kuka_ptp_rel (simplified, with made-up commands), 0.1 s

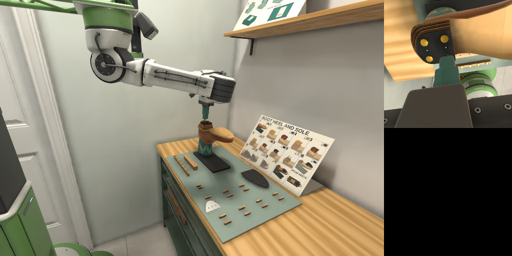R joints 30 78 -91 115 79 -94 84, 798 164 1073, 0 0 -100, 0 -100 0, 0. Torso joints 557. Base. Camera 287 -680 1365, 42 84 -35, 90 -44 2

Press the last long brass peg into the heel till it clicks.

PTP_REL {A1 0.01, A2 -0.52, A3 -0.58, A4 -0.37, A5 -0.71, A6 0.38, A7 -0.29}
GRIP(0.5)
